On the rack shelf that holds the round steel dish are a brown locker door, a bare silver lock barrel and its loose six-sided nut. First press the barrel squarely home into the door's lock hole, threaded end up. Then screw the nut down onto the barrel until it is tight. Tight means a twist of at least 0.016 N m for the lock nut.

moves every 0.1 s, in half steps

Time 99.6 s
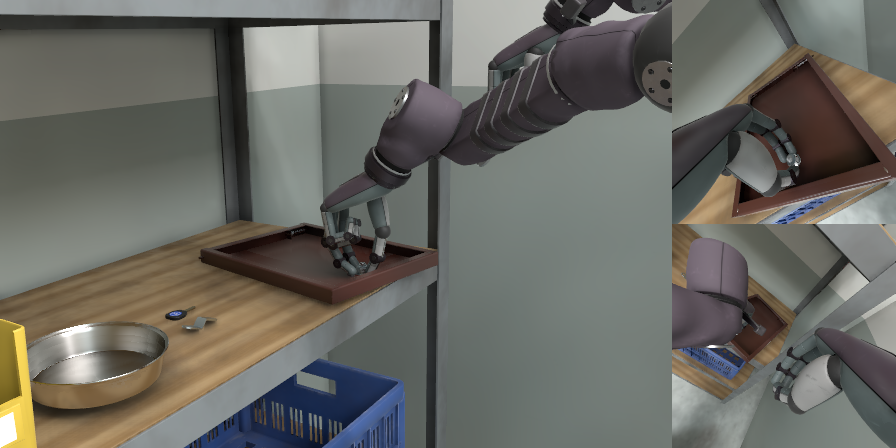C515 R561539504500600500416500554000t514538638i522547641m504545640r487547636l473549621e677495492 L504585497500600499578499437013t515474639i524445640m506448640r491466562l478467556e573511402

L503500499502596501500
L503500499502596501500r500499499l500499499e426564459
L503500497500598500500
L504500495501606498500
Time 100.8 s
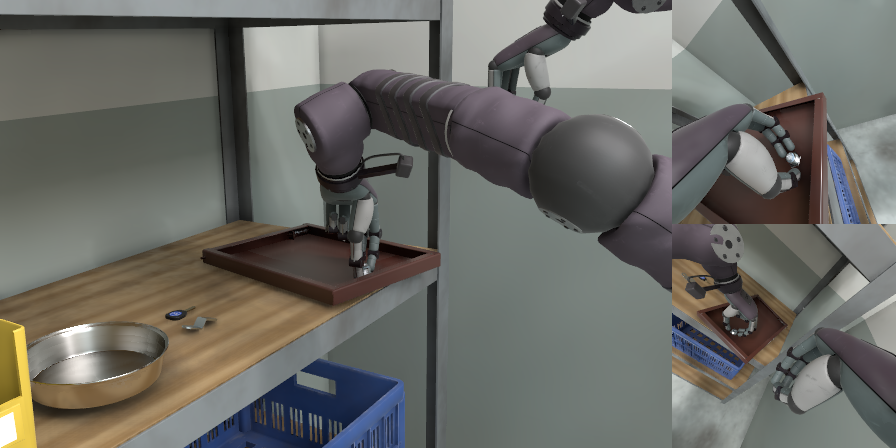C515 R561539504500600500416500554000t514538638i522547641m504545640r487547636l473549621e677495492 L505585496500600501478501402028t515479639i524436641m506438640r491467564l478467558e551534398

Rt500499500i500499500 Lt500506500i500499500m500498500r500501505l500501504
Li500502500r500501503
Ri500498499 Lt500504500r500501502
Rt500501500 Ll500500501
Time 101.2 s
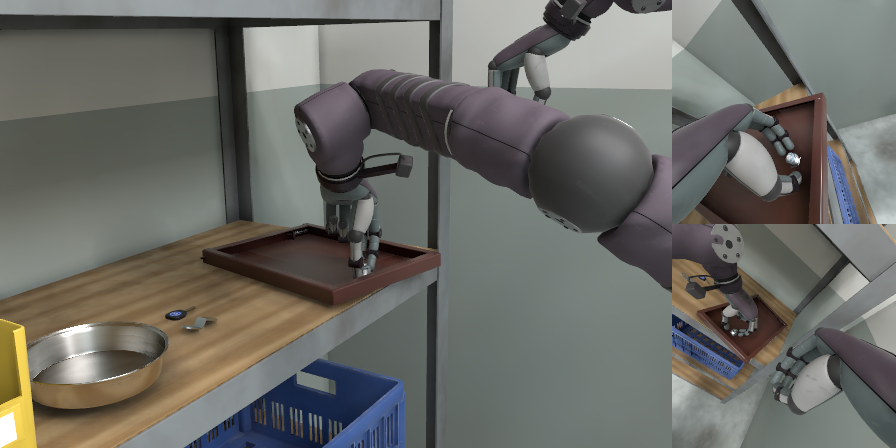C515 R561539504500600500416500554000t514537638i522547641m504545640r487547636l473549621e677495492 L505585496500600500478500402033t515483639i524436641m506436640r491468570l478468562e551534398

Lt500499500m500501500
Lt500494499i500502499m500502499r500500499l500500499
Lt501490499i499504499m500504499r500500496l500500497
L503500499500488500500m500504499
L504498500500470500500t500496500i500502500r500500496l500499497
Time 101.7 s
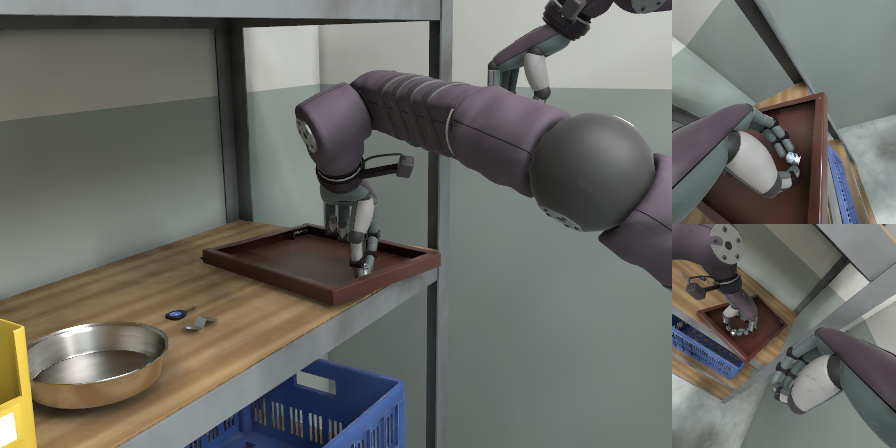C515 R561539504500600500416500554000t514538638i522547641m504545640r487547636l473549621e677495492 L505585496500600500482500402020t515475638i523440640m506440639r491468566l478468560e551533397

L506498500500440500500t499503501i501498501m500498501r500500504l500500503
L506498500500414500500t500505502
L504498500500402500500t500506502e573414496
Ri499498499 L503500499502400501500
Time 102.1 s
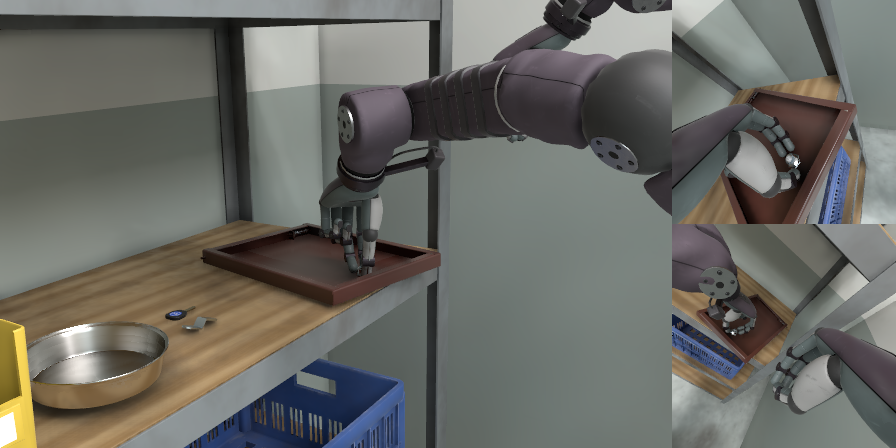C515 R561539504500600500416500554000t514538638i522547641m504545640r487547636l473549621e677495492 L505585496500600499532499405026t514479640i524438641m506438640r491468570l478468563e561521395

L501500498502424501500
L503500499504456502500t502502500
hold
Rt501501500 Lt502498500i500501500m500501500
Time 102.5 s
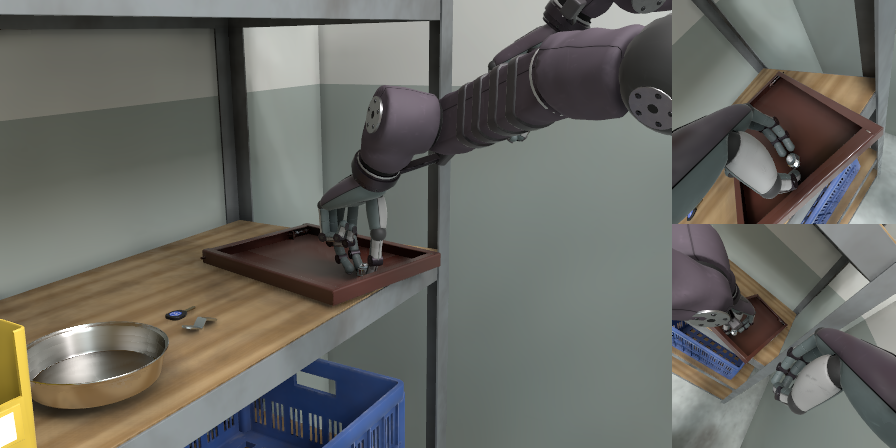C515 R561539504500600500416500554000t514538638i521547641m504545640r487547636l473549621e677495492 L505585496500600501556500417028t514480640i524438641m506438640r491468570l478468563e569513397

Lt501494500i500505500m500505500
hold
Lt501493499i500505500m500505500
Lt500494499i500505500m500505500
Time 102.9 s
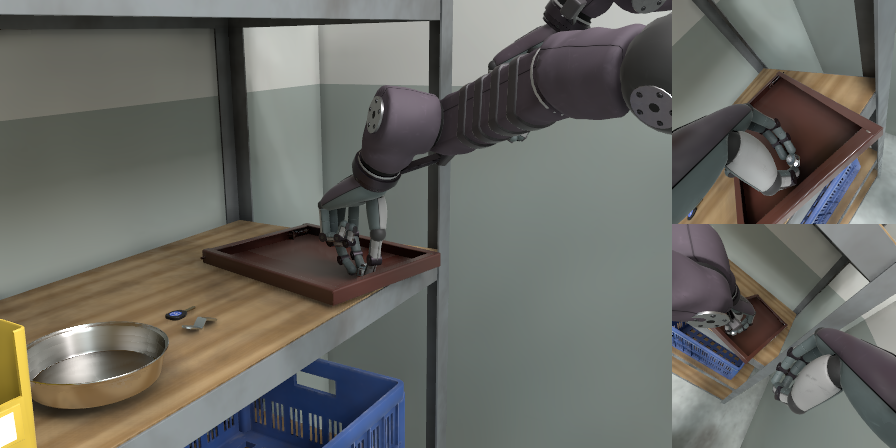C515 R561539504500600500416500554000t514538638i521547641m504545640r487547636l473549621e677495492 L505585496500600501556501417017t515475640i524443641m506443640r491468570l478468563e569513397

Lt500495500i500502500m500505500
Lt500501500i500499500m500505500
Lt500501500m500502500
Lt500495499i499504499m500501499r500500499l500500499
Lt501490498i499506498m500502498r500500496l500500497
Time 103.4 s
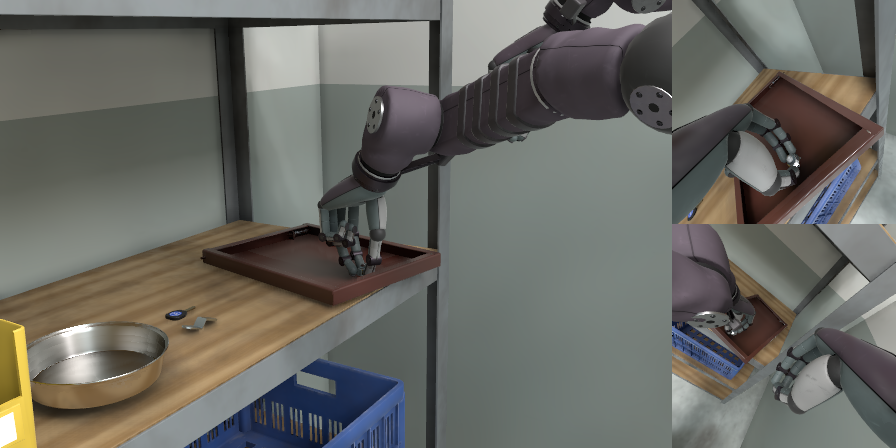C515 R561539504500600500416500554000t514538638i521547641m504545640r487547636l473549621e677495492 L505585496500600501556501417014t515475640i524444641m506448641r491468570l478468563e569513397

Lt501491498i499505499
L504500502498522499500r500500496l500500497
L504502502498552499500r500499496l500499497
L502502501498580499500t500493499l500499497
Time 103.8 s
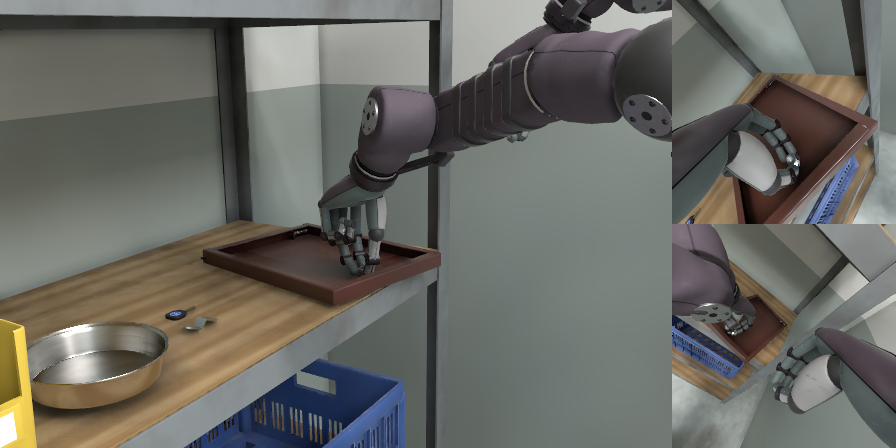C515 R561539504500600500416500554000t514538638i521547641m504545640r487547636l473549621e677495492 L505585496500600500546500411012t515473640i524445641m506448640r491468565l478468558e566516396

L502502501500598500500
L502500501500610500500t499492498m500503498r500499498l500499498
L501502498503592499500t500496499i500502499m500502499r500500499l500500499
L501502498503556499500t501500500i500499500m500499500r500500501l500500501
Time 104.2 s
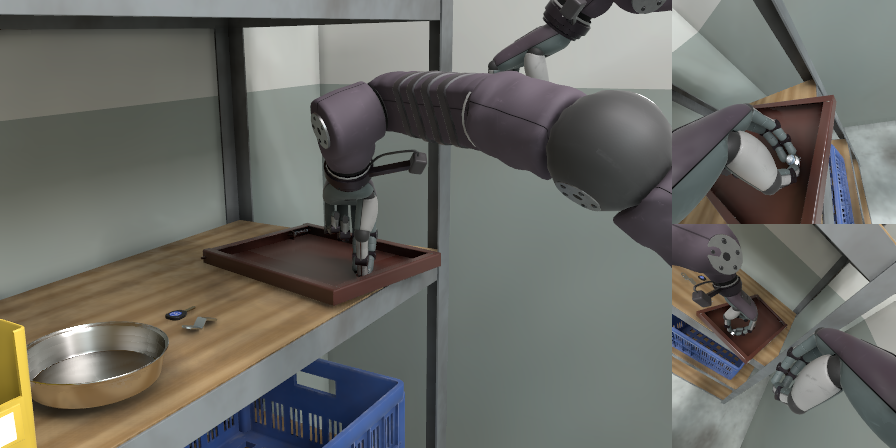C515 R561539504500600500416500554000t514538638i521547641m504545640r487547636l473549621e677495492 L505585497500600500487500401012t516473640i524445641m506448640r491466562l478467556e553530397

Lt500502500i500497500m500497500
Lt499505500i500496500m500495500
Lt499509500i500492500m500490501r500501502l500501502
Lt498509500i500492500r500501504l500501504
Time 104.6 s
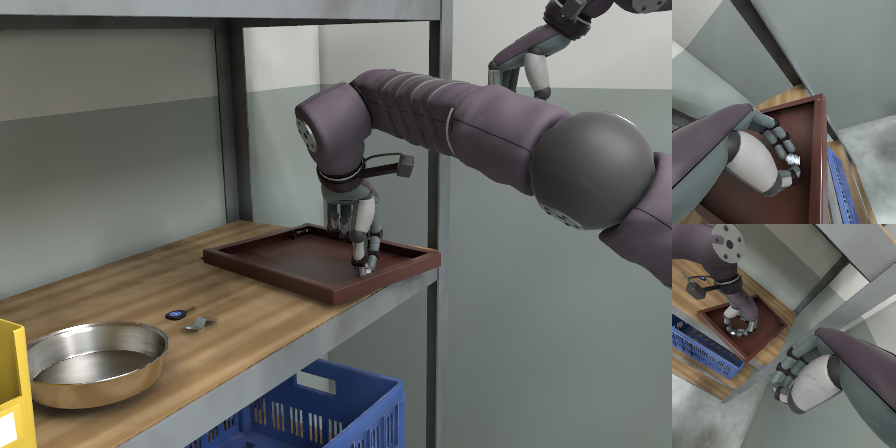C515 R561539504500600500416500554000t514538638i521547641m504545640r487547636l473549621e677495492 L505585497500600501478501402022t516477639i524439641m506441640r491467564l478467558e551533398

Lt498508500i500496500r500501505l500501504
Lt499506500
Lt499505500i500501500r500500502l500500502
Lr500500501
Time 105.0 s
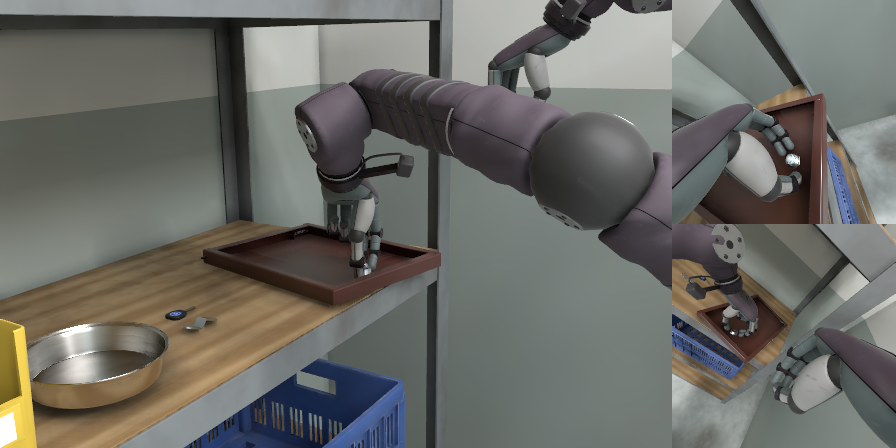C515 R561539504500600500416500554000t514538638i521547641m504545640r487547636l473549621e677495492 L505585497500600501478501402033t515484639i524435641m506436641r491468569l478468562e551533398

Lt500501501r500500501
Lt500495500i500502499m500502499l500500499
Lt501490499i499504499m500504498r500499497l500500497
L501500498t501490499i499504499r500500496
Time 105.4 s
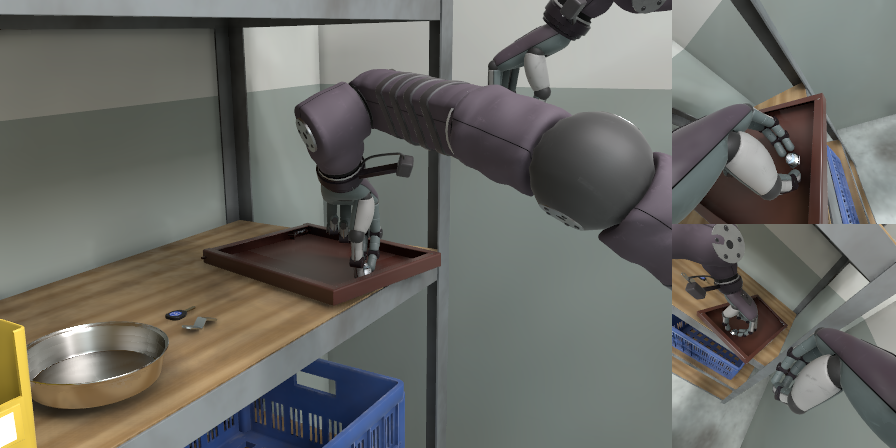C515 R561539504500600500416500554000t514538638i521547641m504545640r487547636l473549621e677495492 L505585496500600500478500402025t515478639i523439640m506439639r491467568l478468560e551533398

L503500499500490500500t500500501i500498501m500497501r500500501l500500502e499500491
L501500498500476500500t500502501i501498501m500498501e509484484
L501500498500450500500l500500502
L502500496500422500500t500502501
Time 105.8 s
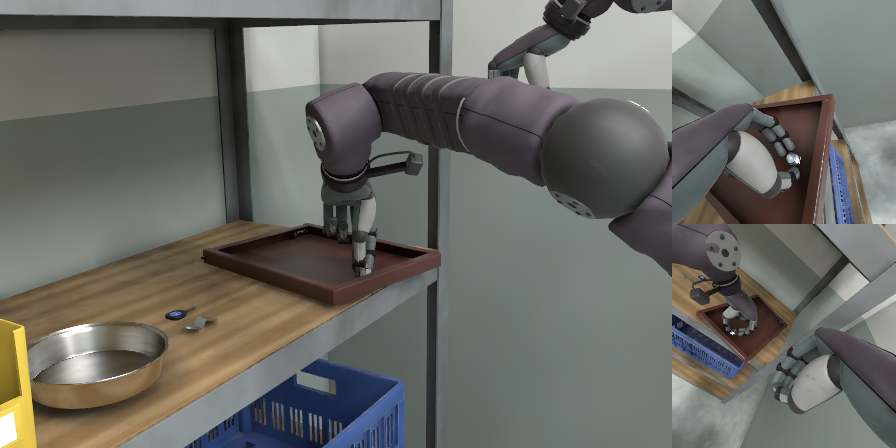C515 R561539504500600500416500554000t514538638i521547641m504545640r487547636l473549621e677495492 L505585496500600500497500400025t514477639i524437641m506438640r491468570l478468563e553530396

L503500497500404500500t500503501
L503500497500400500500
L503500499502414501500t502502500
L503500499503446503500
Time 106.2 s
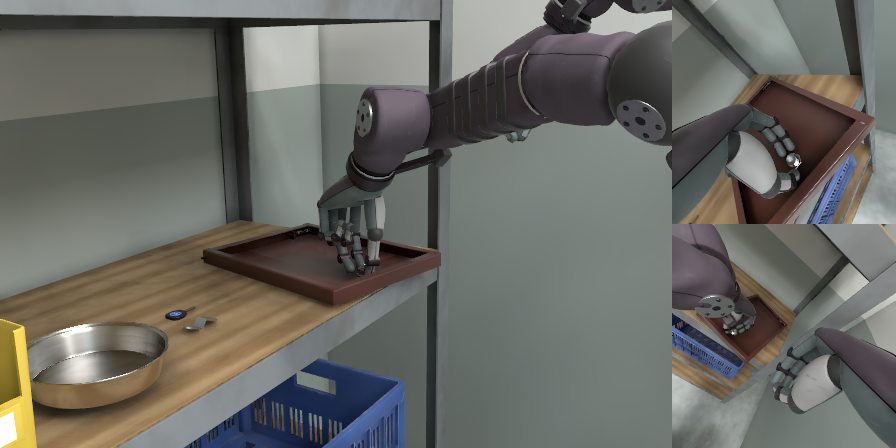C515 R561539504500600500416500554000t514538638i521547641m504545640r487547636l473549621e677495492 L505585496501600500551499414027t514479640i524437641m506438640r491468570l478468563e566515397

L503500499501474503500
hold
Lt501495500i500505500m500504500
hold
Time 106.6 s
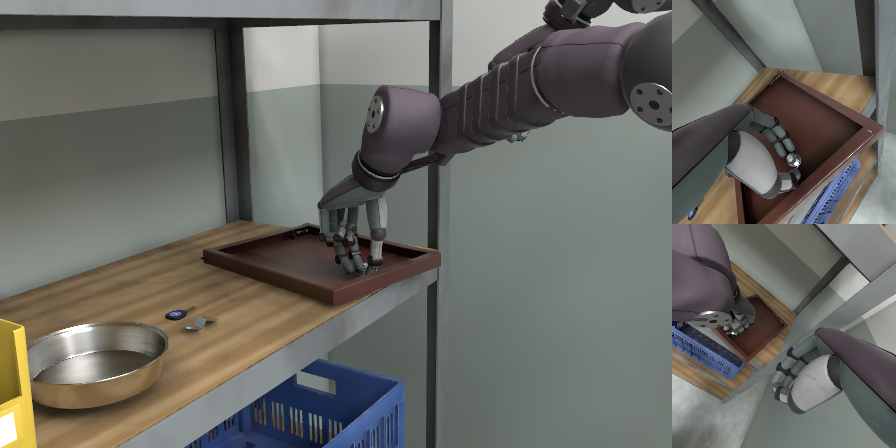C515 R561539504500600500416500554000t514538638i521547641m504545640r487547636l473549621e677495492 L505585496500600500556500417026t515479640i524438641m506439640r491468570l478468563e569513398

Li500506500m500504500
Lt500495500i500506500m500504500
Li500500499m500504500
Lt500501500i499499499m500504500
